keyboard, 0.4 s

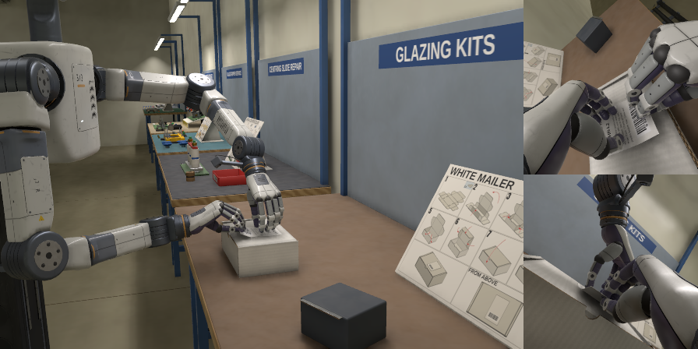R -70 378 1272, 83 53 20, 50 -85 17, 0, tips 16 41 124, 21 51 124, 4 51 125, -12 46 120, -27 49 109. L -15 380 1288, 0 100 -1, -39 1 92, 31, tips 15 -24 124, 21 -70 125, 4 -70 125, -12 -70 122, -27 -72 110. Base. Camera 480, -1 18 98, 100 3 0

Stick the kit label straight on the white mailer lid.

L> a1 f13
